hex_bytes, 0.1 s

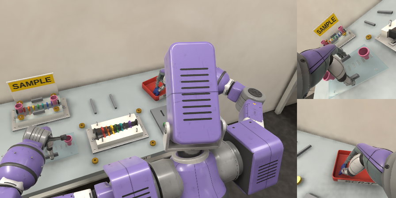R 83 904 1009, -39 91 -16, -37 0 93, 7, tips 15 30 125, 16 61 126, 7 44 63, -10 43 56. L -364 910 640, 0 100 0, 37 0 -93, 82, tips 15 1 124, 24 -96 125, 6 -96 125, -10 -43 56. Camera 953, 2 70 71, 100 -4 0

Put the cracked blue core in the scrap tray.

81D7F77B0800800800DB98007CF80080182C80180180D8288007F88308008008008008008004C2800800800800800800800800800800800800
